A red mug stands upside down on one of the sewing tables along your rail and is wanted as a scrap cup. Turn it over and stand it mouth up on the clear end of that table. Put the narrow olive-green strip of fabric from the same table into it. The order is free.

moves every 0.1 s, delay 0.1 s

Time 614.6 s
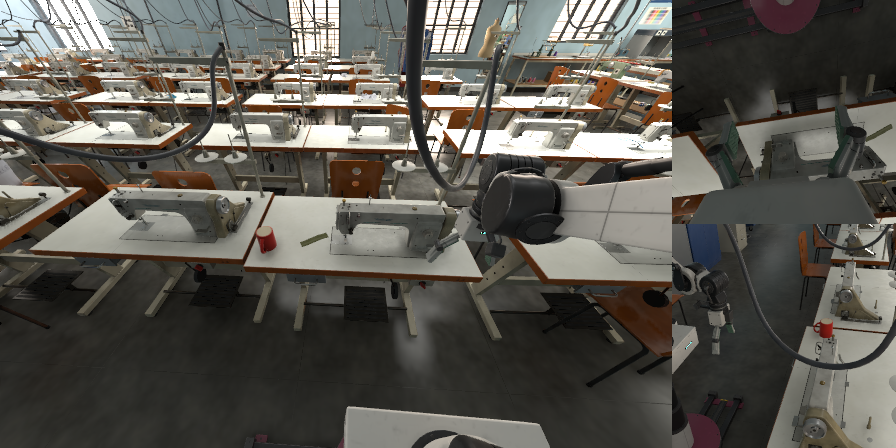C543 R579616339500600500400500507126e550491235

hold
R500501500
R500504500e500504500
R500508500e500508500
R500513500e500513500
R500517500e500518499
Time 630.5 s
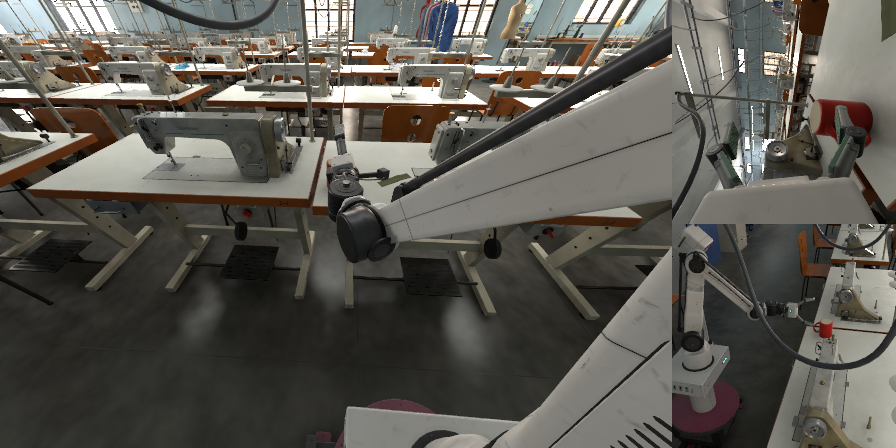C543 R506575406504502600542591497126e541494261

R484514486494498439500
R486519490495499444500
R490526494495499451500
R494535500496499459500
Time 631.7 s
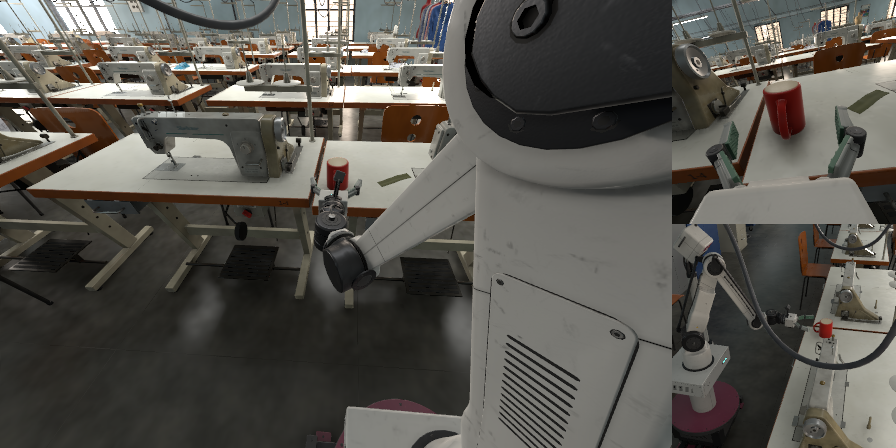C543 R501598404506507600600500494126e530501279

hold
R501503510
R502505521
R502508536
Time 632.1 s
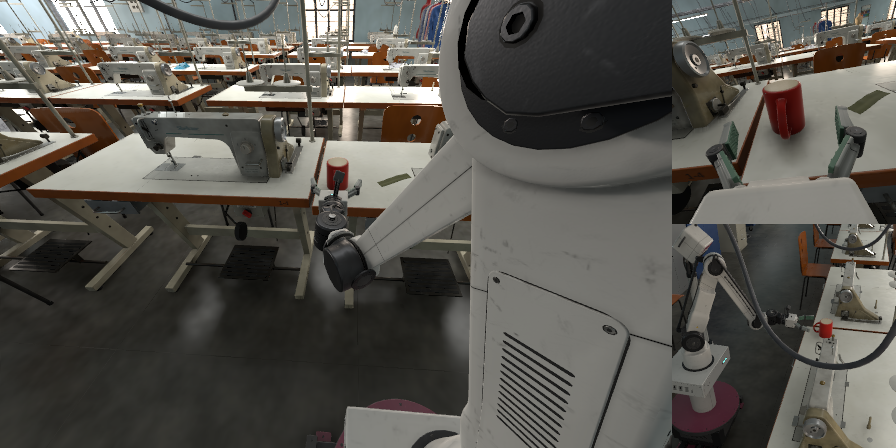C543 R501598406506507600600500494126e530502279

R503510546500500500479
R502509548
R503508544
R502505535
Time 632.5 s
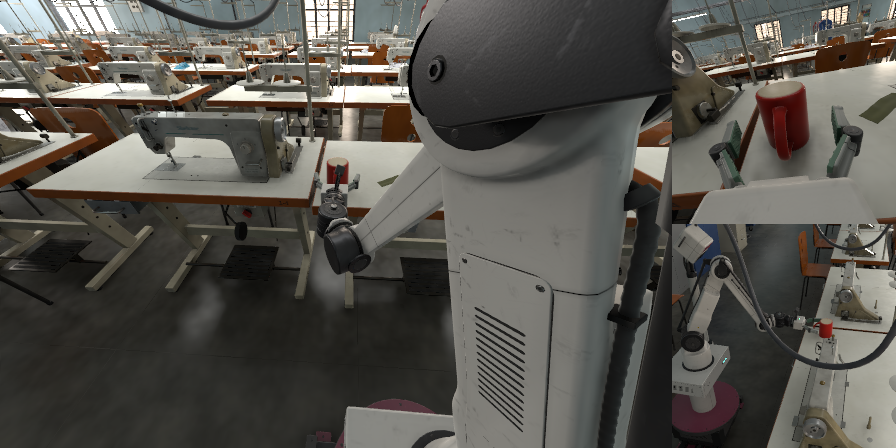C543 R502601420506507600600500494108e528507289

R502503527
R501501517
hold
R500500503
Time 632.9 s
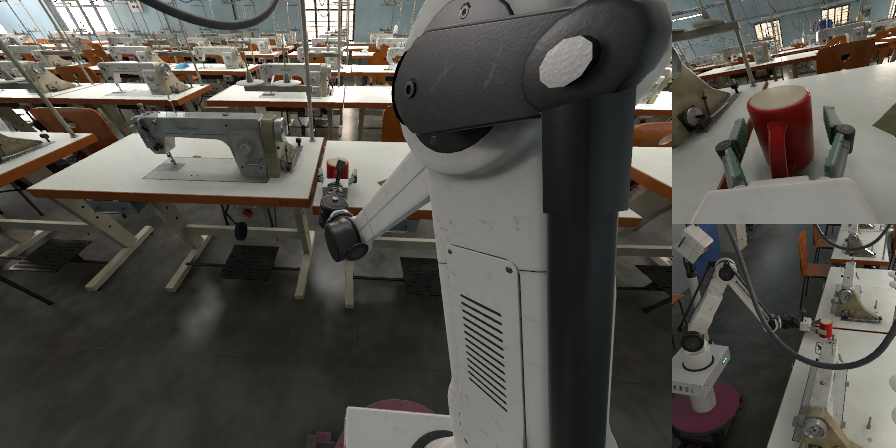C543 R502602427506507600600500494105e528509293

R500500501500500500460
R500500500500500500460
R500500500500500500460
R500500500500500500468
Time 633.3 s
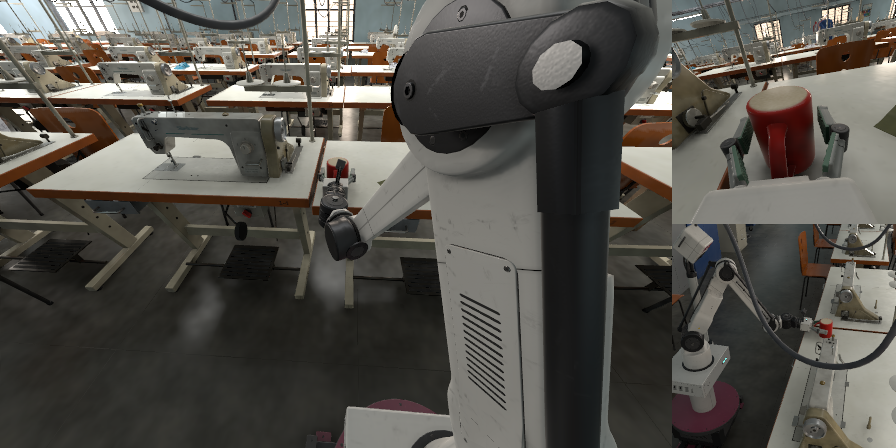C543 R502602427506507600600500494079e528509293

hold
hold
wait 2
R500490500
R500478500500500501500
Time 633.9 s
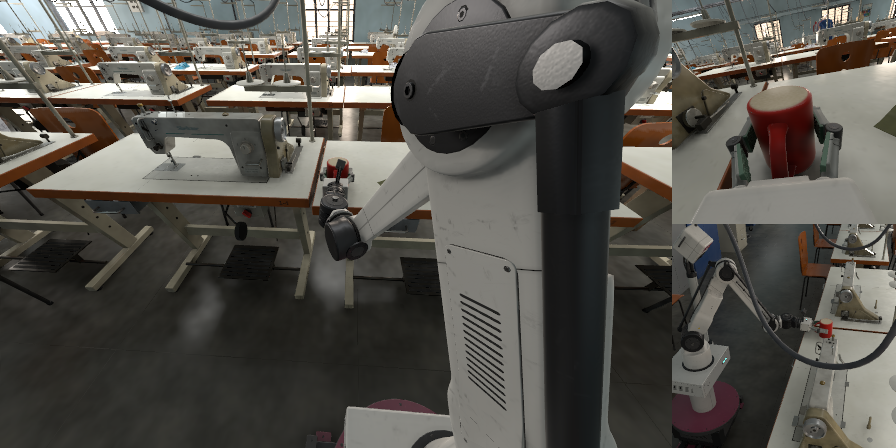C543 R502602427506507600600500494075e528509293

R500462499500500503500
R501452498501500509500
R503452496503501523500
R506457494505502538500
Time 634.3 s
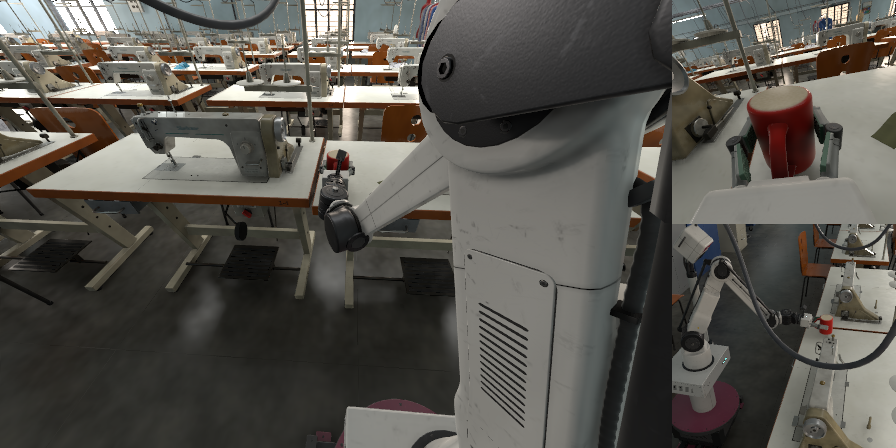C543 R502591427506507600600505494075e532503283

R508466492506503552500
R510473491507503561500
R510478490507503565500
R511482490507503567500
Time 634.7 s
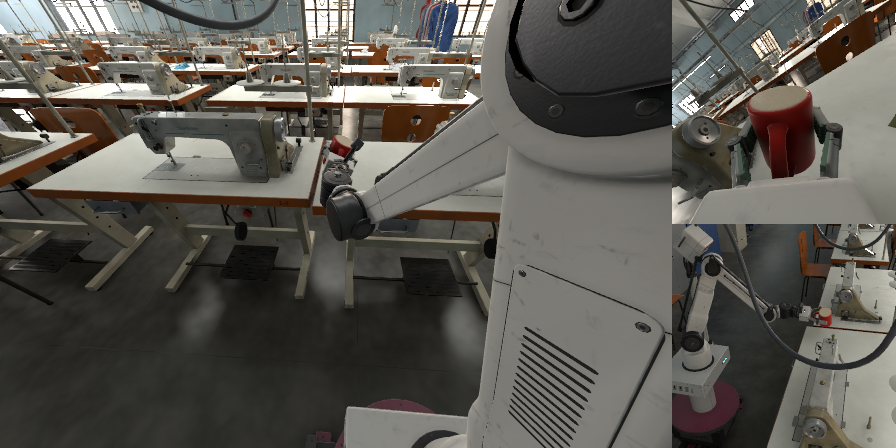C543 R504580425506505600583555493075e536499276

R511486490507502568500
R511490490507502569500
R510495490507501569500
R510499490507500568500
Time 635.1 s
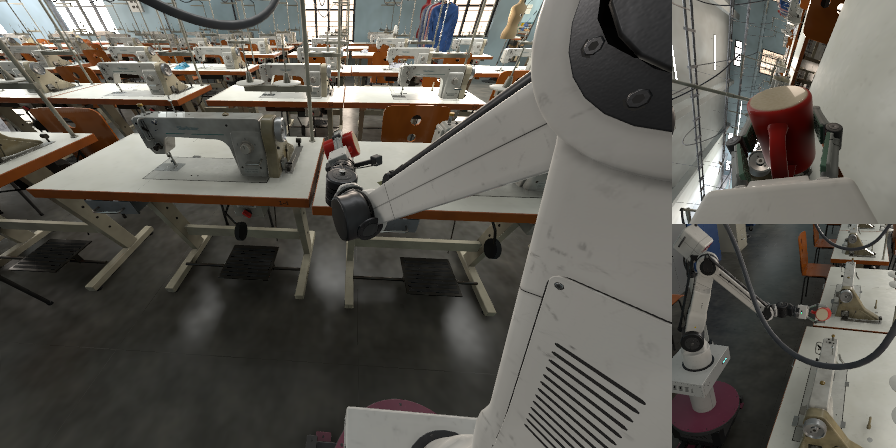C543 R507577422506502600534594496075e537498273

R510504490507500568500
R510509491507499568500
R508513492507499568500
R507517493507498568500
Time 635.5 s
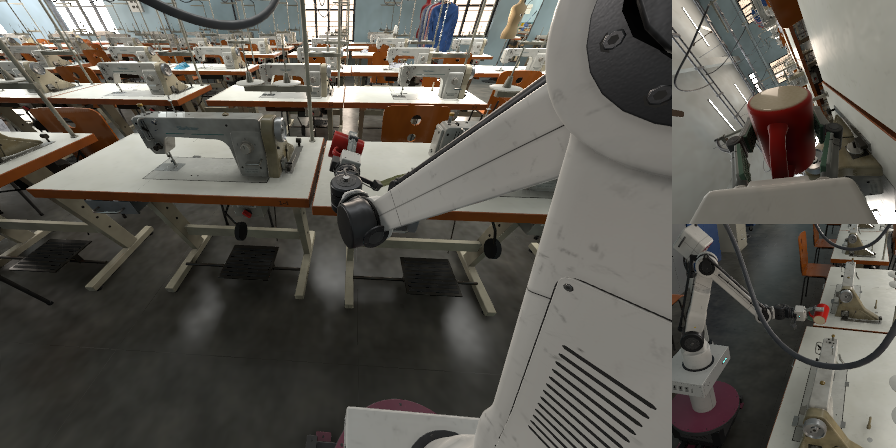C543 R511578419506498600455589505075e538498274

R505520495507497568500
R503523497507497567500
R502528499506497560500
R501532500505497550500
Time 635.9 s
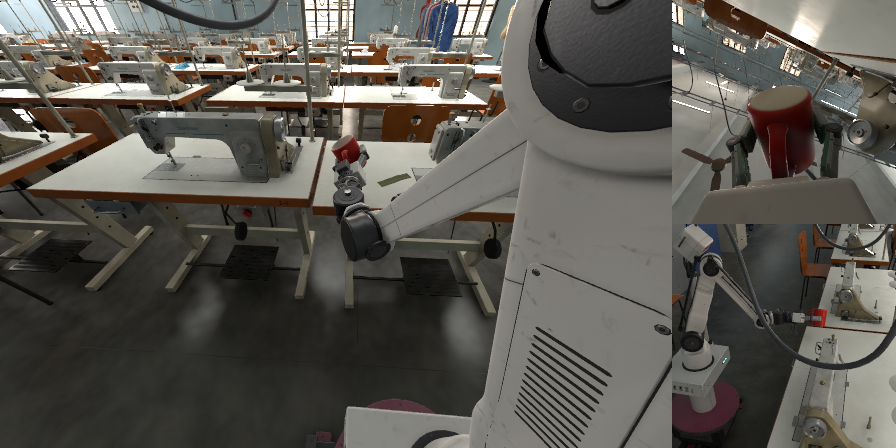C543 R512584417506494600408537508075e535501281

R500538500503498534500
R500541500
R500538500
R500532500
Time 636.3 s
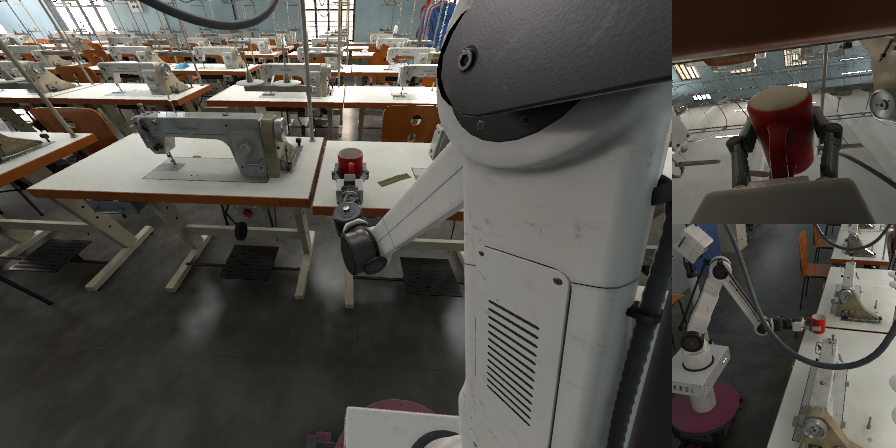C543 R512595417506492600400502506075e531508292

R500520500
R500511500
hold
hold
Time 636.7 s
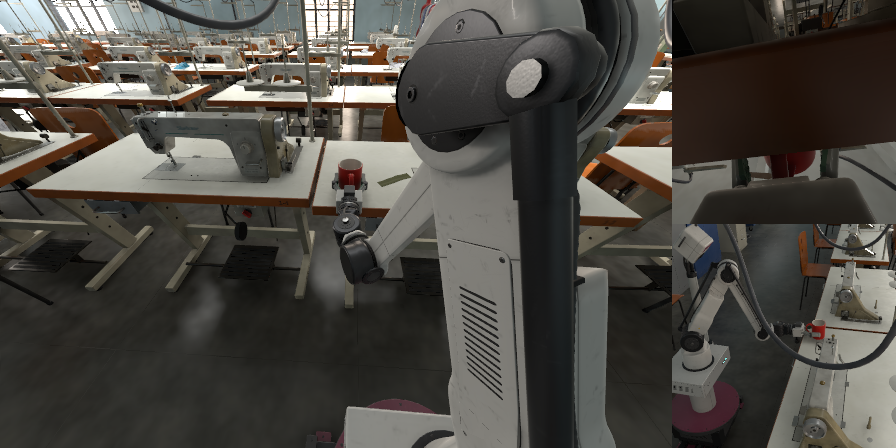C543 R512602417506493600400501506075e530511296

hold
hold
R500501500500500501500
R500503500
R500505500
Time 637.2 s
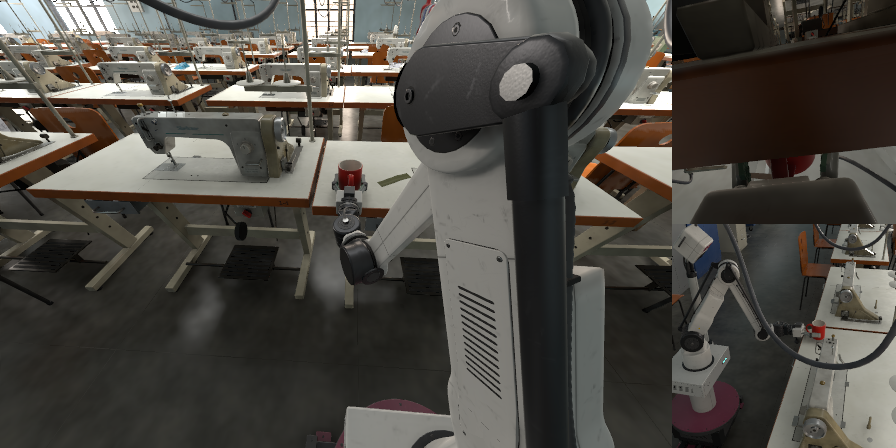C543 R512603417506493600400500506075e530511297

R500506500
R500506500
R500506500
R500506500
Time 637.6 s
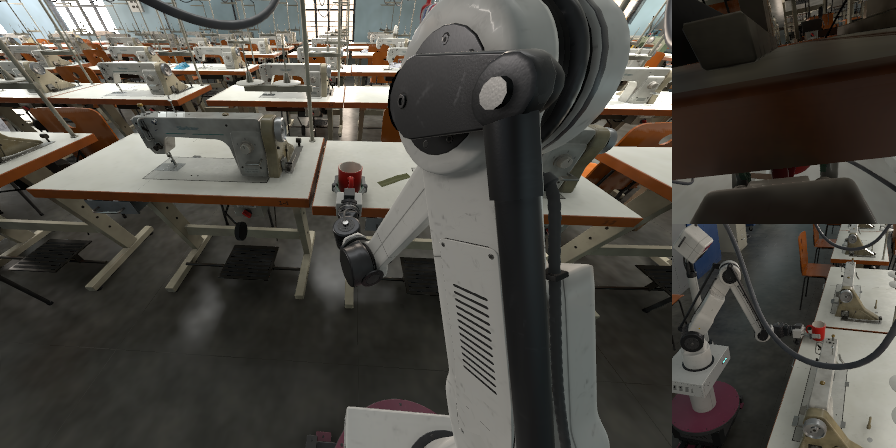C543 R512604417506493600400500506075e529512298

R500499500
hold
hold
hold
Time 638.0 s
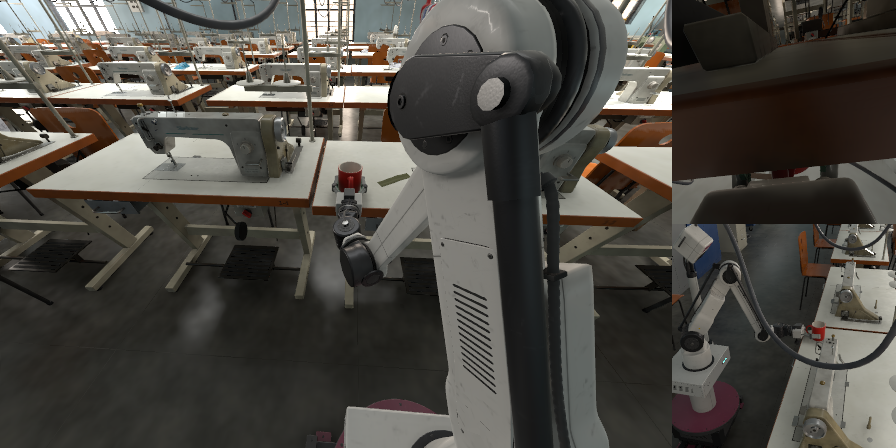C543 R512604417506493600400500506075e529512298

hold
hold
R500500500500500500536
hold
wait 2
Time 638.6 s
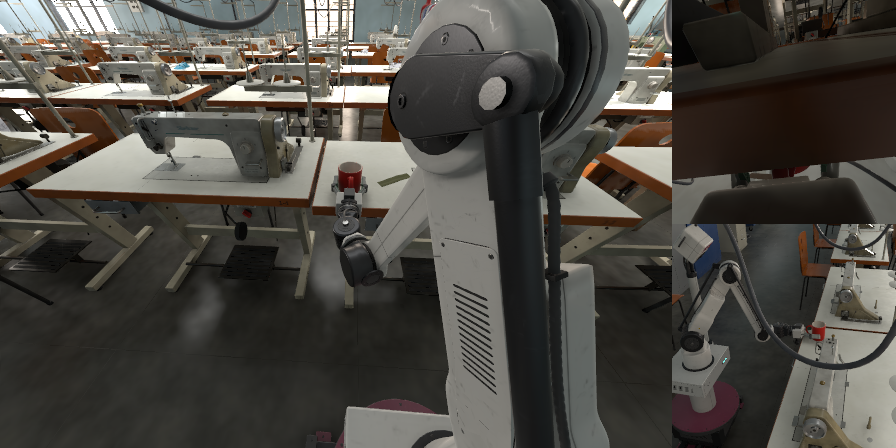C543 R512604417506493600400500506093e529512298

hold
hold
R500498499
R500493494
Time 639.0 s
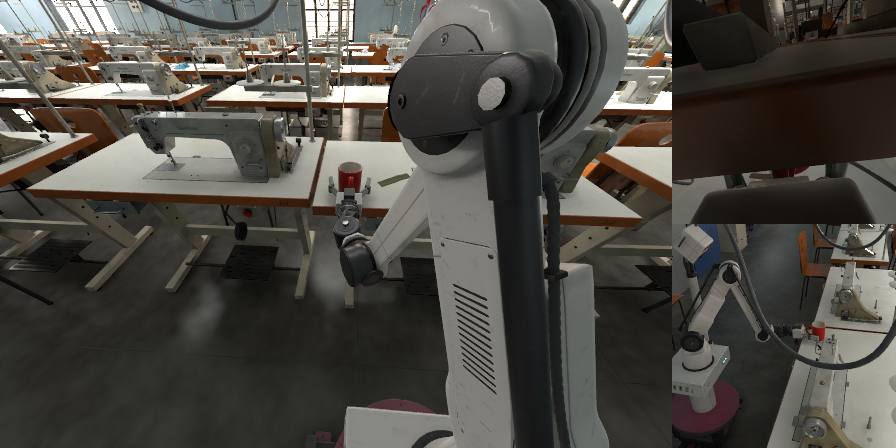C543 R512604417506493600400500506111e529512298

R500485488
R499472480497500500500
R499462476493500500500
R499454477488500501500
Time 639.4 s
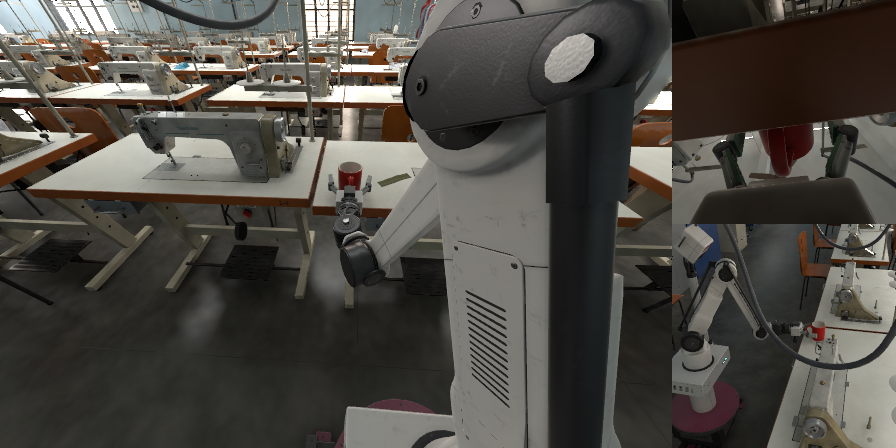C543 R512599414506494600400500506112e530509293

R499452481483500501500
R502455487479499500460
R507460493476497499460
R512467499474496498460
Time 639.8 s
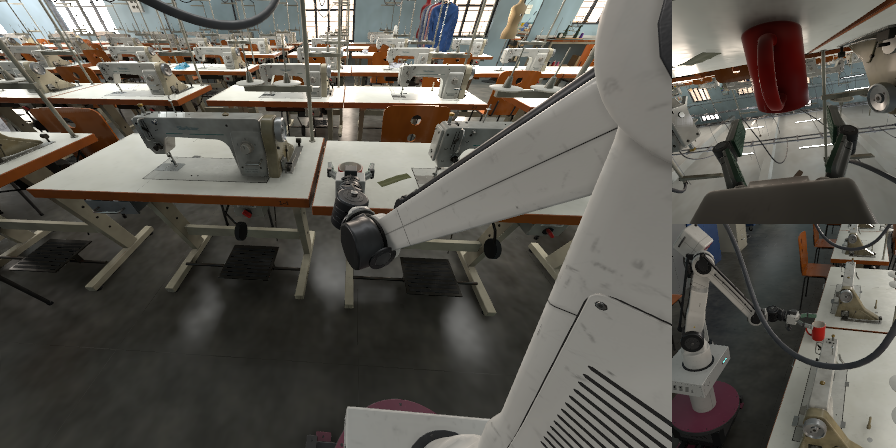C543 R513584408506516599400501506104e542494262

R517478506472493497466
R522489512472492496500
R527497517471489495500
R533502522468488493500
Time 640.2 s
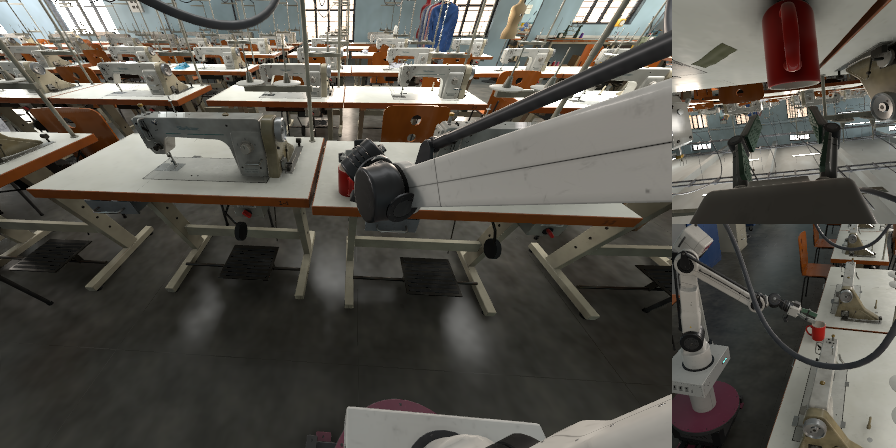C543 R519579411501544590400506499070e548492250

R538505526464485492500
R541506529461484491500
R542506529459483491500
R544506529459483491500
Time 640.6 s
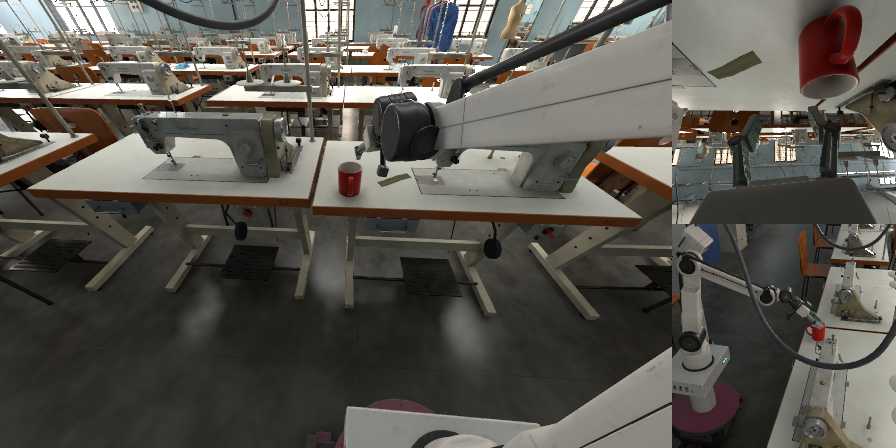C543 R531580420495576565403511480070e548494260

R544507528459484491478
R543512527462485492500
R540519525465487492500
R536530522471489493500
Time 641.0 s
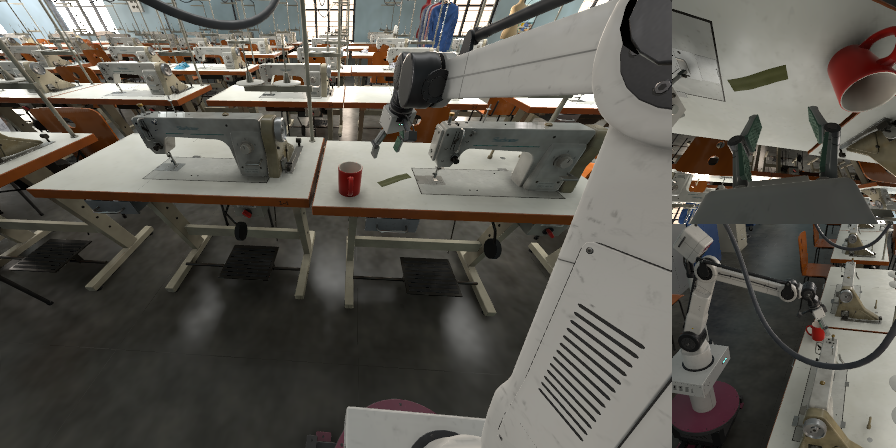C543 R544583428495596528408507461070e550502285

R531538519476491494500
R526541515481493495500
R521538513485495497500
R514528509490497498500
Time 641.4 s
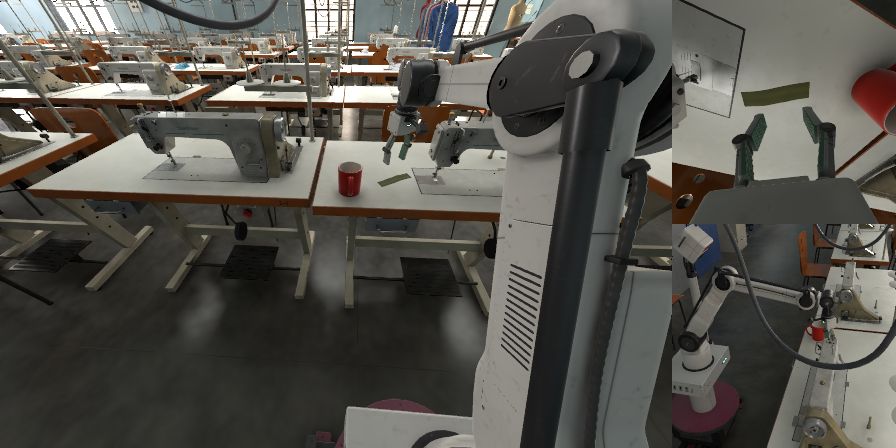C543 R553595434499600505412501452048e552513304

R508517505494498498500
R504508502
hold
hold
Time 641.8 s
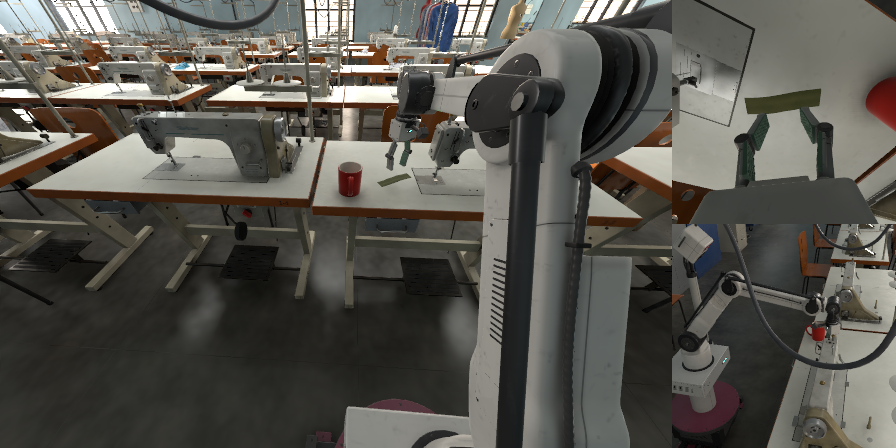C543 R555599435500600500413500450048e553517309

hold
R501508500
R501516499500501500500
R502526499500502500500
R503531498500503500500
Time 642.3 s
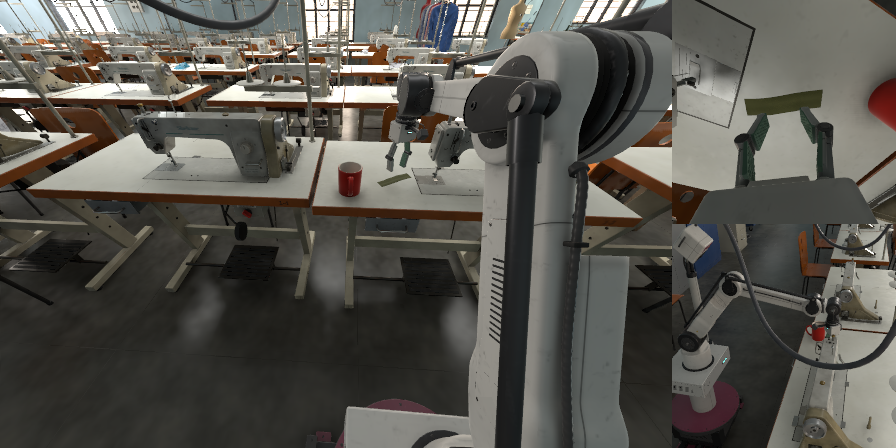C543 R556602435500600500413500450048e553517309

R503529499
R502523499
R501516500
R500511500500500500460
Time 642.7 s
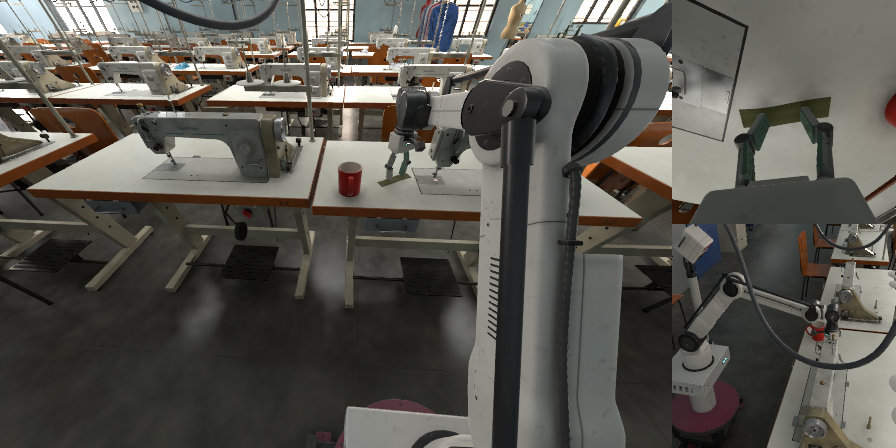C543 R556610434500600500412500452048e553519311

R500507500500500500460
R500504500500500500460
R500503500500500500490
R500502500500500500490
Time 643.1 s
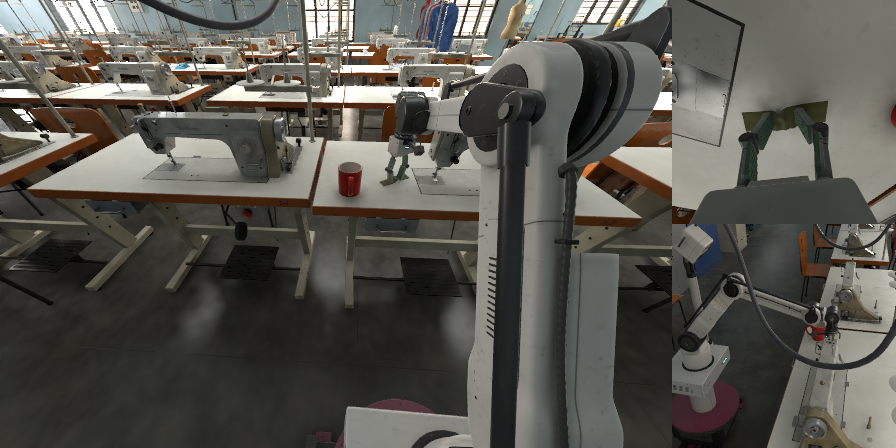C543 R556612434500600500412500452019e553519311

R500501500500500500494
R500500500
hold
R500500500500500500495
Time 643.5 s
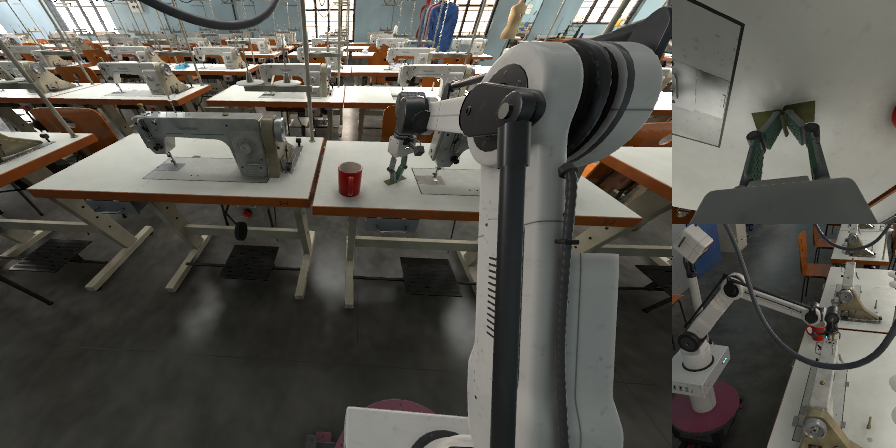C543 R556612434500600500412500453004e553519311

hold
hold
hold
hold
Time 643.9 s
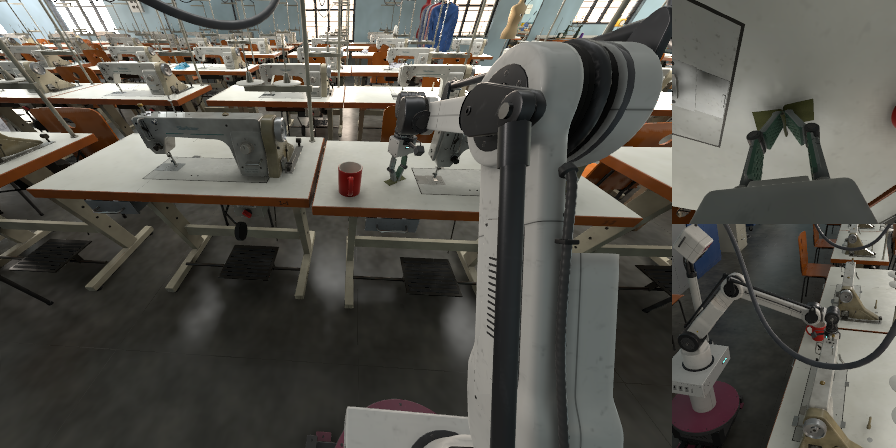C543 R556612434500600500412500452003e553519311

R500490500
R500477500
R500458500
R500444500
R500434500
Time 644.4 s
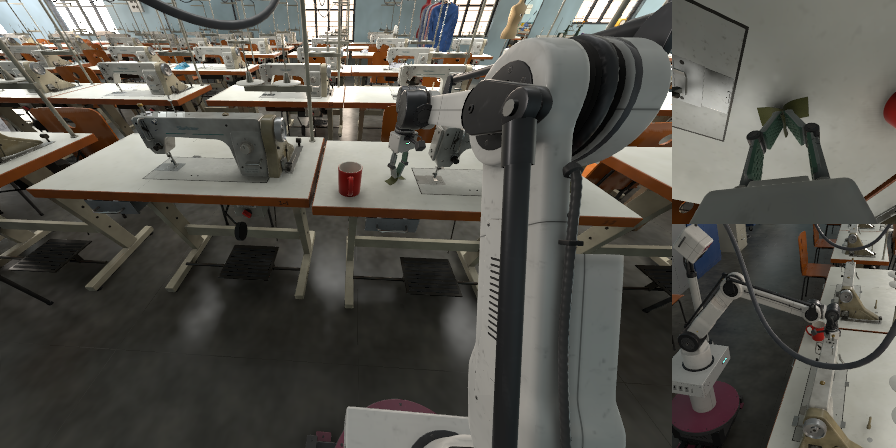C543 R556605434500600500412500452003e553517309

R497430498
R488434495
R476441490
R461453484
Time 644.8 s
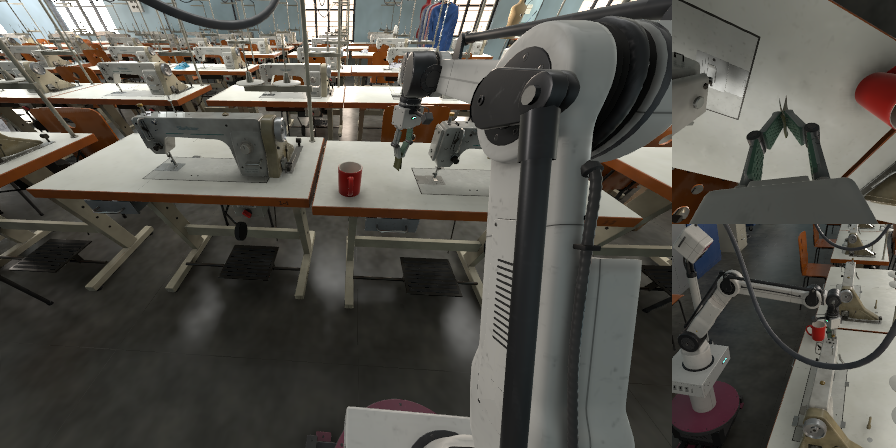C543 R555584434500600500412500452003e552514305

R448463478
R440473475
R436480473
R436489473
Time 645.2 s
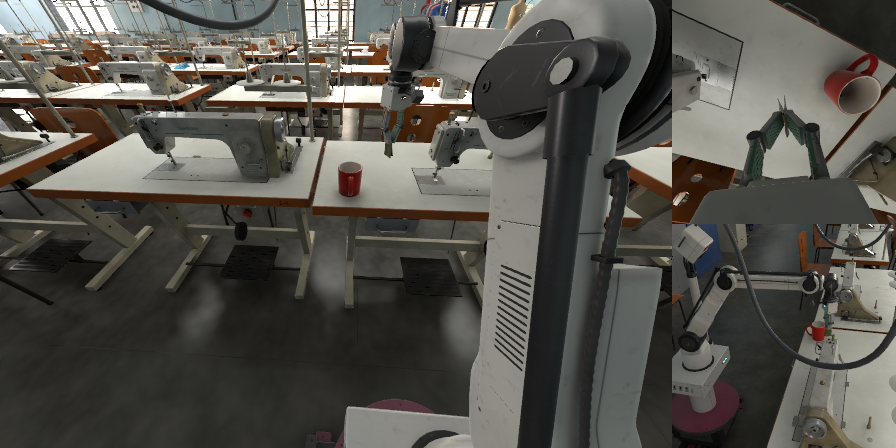C543 R540572428501600500412501453003e546509298

R437495473
R441500474
R447502477
R461502483
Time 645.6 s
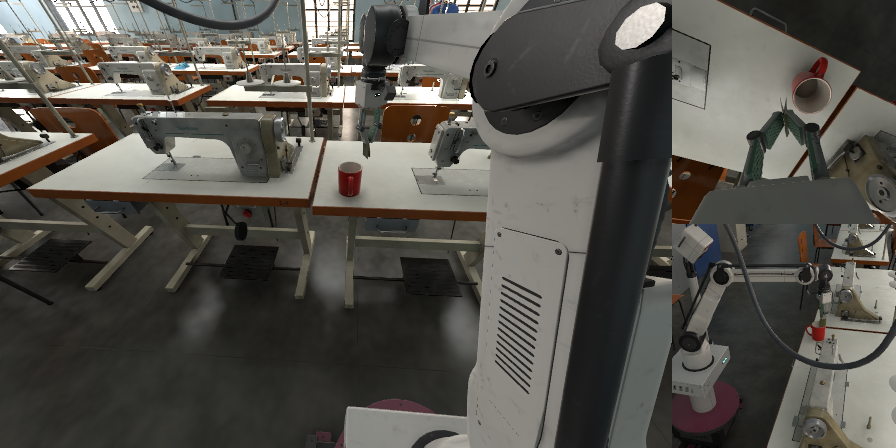C543 R520571419501600501412501453003e541506292

R476501490
R489501496
R495500498
hold
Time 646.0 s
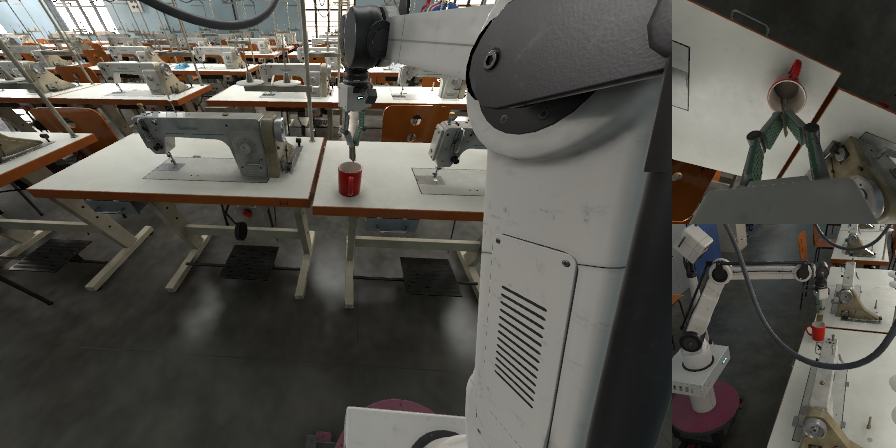C543 R513571416500600500412500453003e540505291

hold
hold
hold
R500510500
R500520500
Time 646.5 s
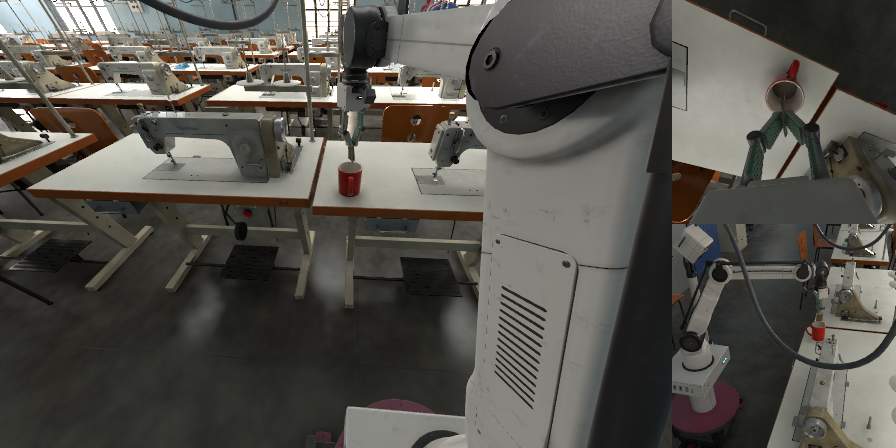C543 R512571416500600500412500453003e539505291

R500533500
R500540500
R500543500
R500540500
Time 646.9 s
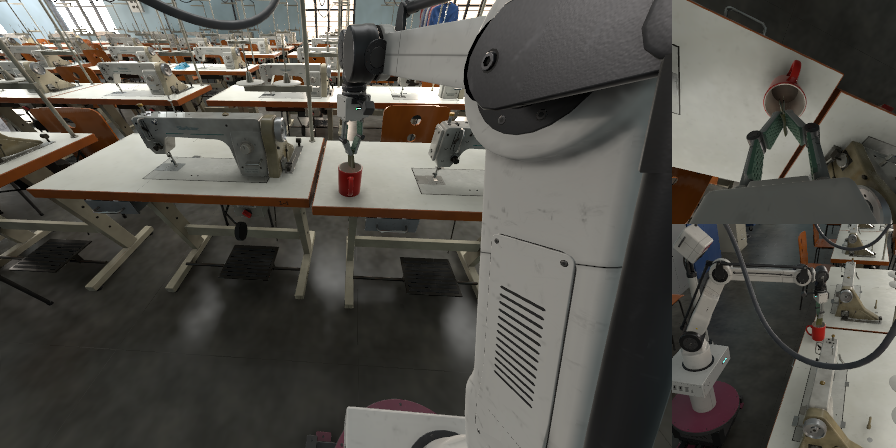C543 R512579416500600500412500453003e539506291

R500534500
R500526500
R500517500
hold
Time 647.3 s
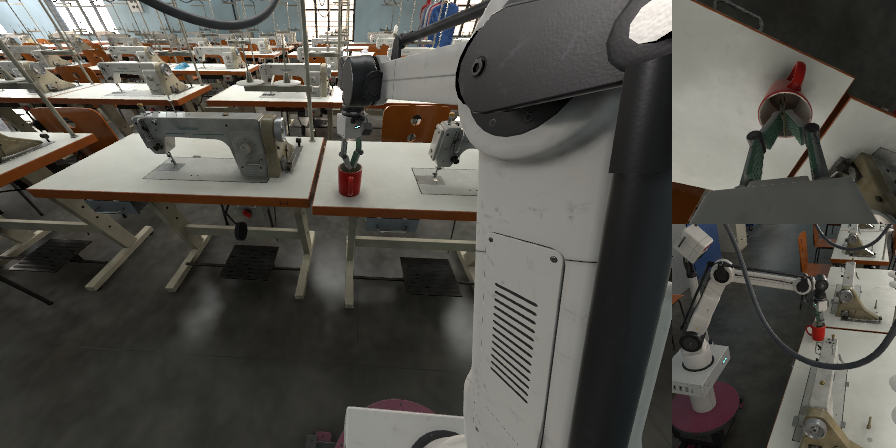C543 R512590416500600500412500453003e539507293

hold
hold
hold
hold
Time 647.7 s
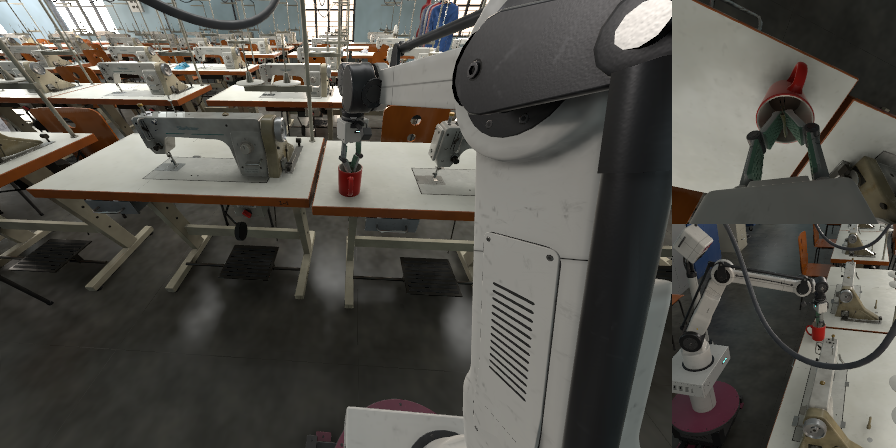C543 R512592416500600500412500453003e539507293

hold
R500500500500500500513
hold
hold
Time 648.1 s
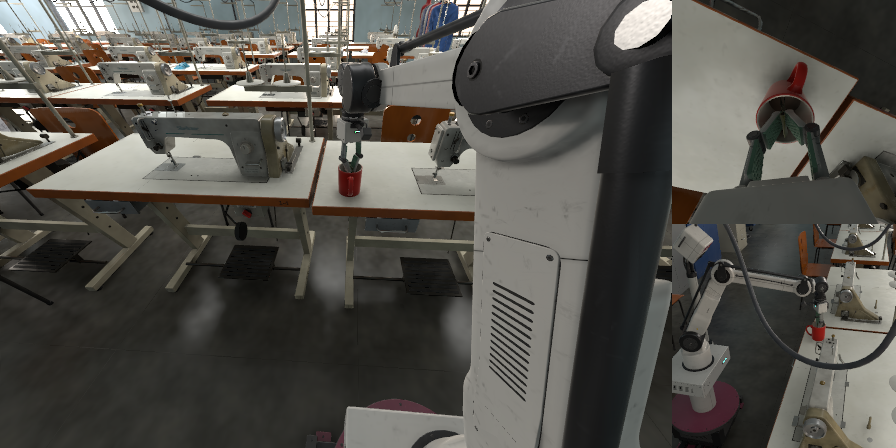C543 R512592416500600500412500453011e539507293

hold
R500496500
R500490500
R500481500500500500540
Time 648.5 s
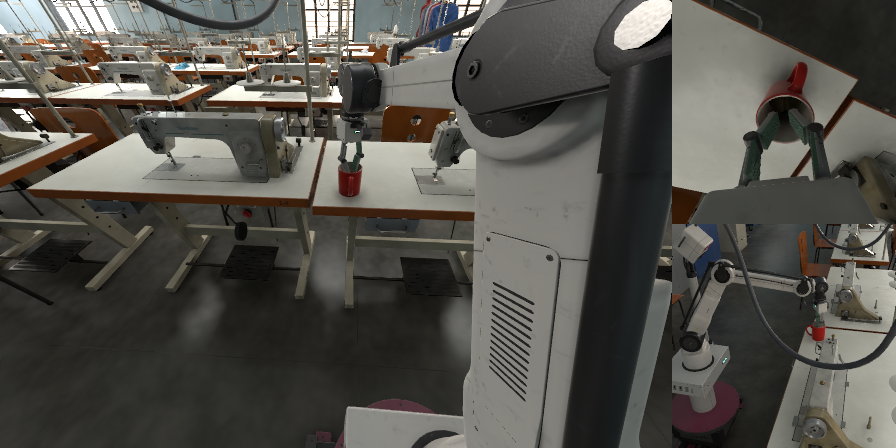C543 R512592416500600500412500453016e539507293

R500471500500500500540
R500460500500500500540
R500449500500500500540
R500445500500500500534
